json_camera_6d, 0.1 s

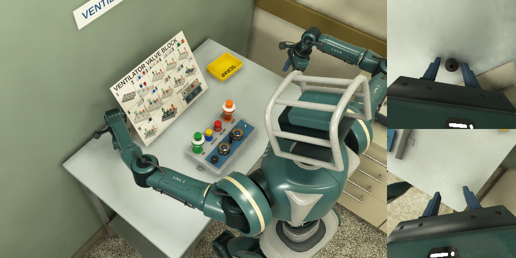R 402 -235 1566, -24 58 78, -10 -82 57, 53. L -291 78 1517, 0 58 81, -10 -81 58, 52. Base. Camera 1299, -1 -58 -82
{"right": {"position": [0.402, -0.235, 1.566], "rotation": [-0.966, -0.058, -0.254, -0.100, -0.816, 0.570], "gripper": 0.053}, "left": {"position": [-0.291, 0.078, 1.517], "rotation": [-0.995, 0.084, -0.059, -0.103, -0.809, 0.579], "gripper": 0.052}, "base": [0.000, 0.000, 0.000]}

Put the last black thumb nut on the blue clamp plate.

{"right": {"position": [0.402, -0.235, 1.565], "rotation": [-0.966, -0.058, -0.254, -0.100, -0.816, 0.570], "gripper": 0.053}, "left": {"position": [-0.291, 0.077, 1.517], "rotation": [-0.996, 0.077, -0.054, -0.094, -0.809, 0.580], "gripper": 0.018}, "base": [0.000, 0.000, 0.000]}
